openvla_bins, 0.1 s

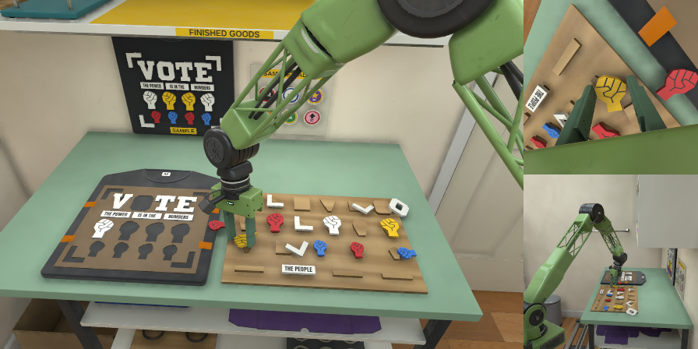R -48 156 828, 6 91 41, -83 -18 53, 46. Base. Camera 648, 2 -80 -61

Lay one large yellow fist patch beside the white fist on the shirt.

128 128 128 128 128 128 104 128 128 128
